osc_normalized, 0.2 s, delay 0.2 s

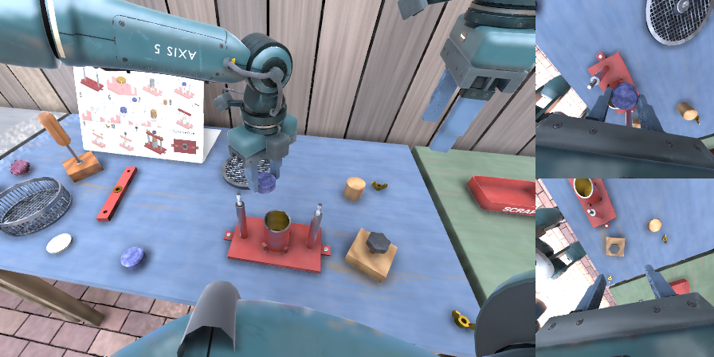R 336 -296 1156, 0 -1 -100, 87 -49 0, 68. L 419 -66 1015, 0 0 -100, 50 -87 0, 44. Base. Camera 109 -15 1328, 70 -13 -71, -18 -98 0

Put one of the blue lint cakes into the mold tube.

[0.000, 0.000, 0.000, 0.000, 0.000, 0.000, -0.24, -0.079, -0.029, -0.050, 0.000, 0.000, 0.000, 0.24, 0.000, 0.000, 0.000]
